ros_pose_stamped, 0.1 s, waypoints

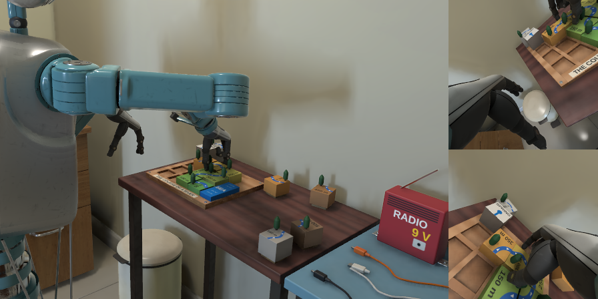R 573 -208 53, 0 0 -100, 99 -12 0, 39, tips 15 10 124, 15 84 126, 7 44 69. L 435 44 58, -17 0 -99, -99 0 17, 96, tips 15 12 123, 21 -106 124, 4 -106 125. Base. Camera -431 -1052 559, 73 60 -33, 64 -76 5
right_pose: {position: {x: 0.5730, y: -0.2080, z: 0.0533}, orientation: {x: -0.748, y: -0.664, z: -0.001, w: 0.001}}
right_gripper: {position: 0.0388}
right_thumb: {thumb_x: 0.0151, thumb_y: 0.0098, thumb_z: 0.1243}
right_index: {index_x: 0.0155, index_y: 0.0836, index_z: 0.1258}
right_middle: {middle_x: 0.0066, middle_y: 0.0437, middle_z: 0.0692}
left_pose: {position: {x: 0.4354, y: 0.0435, z: 0.0580}, orientation: {x: 0.705, y: -0.704, z: -0.061, w: 0.061}}
left_gripper: {position: 0.0960}
left_thumb: {thumb_x: 0.0152, thumb_y: 0.0120, thumb_z: 0.1231}
left_index: {index_x: 0.0212, index_y: -0.1056, index_z: 0.1242}
left_middle: {middle_x: 0.0041, middle_y: -0.1062, middle_z: 0.1253}
base: {forward: 0.0000, left: 0.0000, turn_left: 0.000}

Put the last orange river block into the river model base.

right_pose: {position: {x: 0.5747, y: -0.2125, z: 0.0968}, orientation: {x: -0.750, y: -0.661, z: -0.001, w: 0.001}}
right_gripper: {position: 0.0400}
right_thumb: {thumb_x: 0.0153, thumb_y: 0.0095, thumb_z: 0.1243}
right_index: {index_x: 0.0155, index_y: 0.0840, index_z: 0.1258}
right_middle: {middle_x: 0.0066, middle_y: 0.0437, middle_z: 0.0742}
left_pose: {position: {x: 0.4360, y: 0.0432, z: 0.0580}, orientation: {x: 0.705, y: -0.704, z: -0.061, w: 0.061}}
base: {forward: 0.0006, left: -0.0002, turn_left: 0.000}
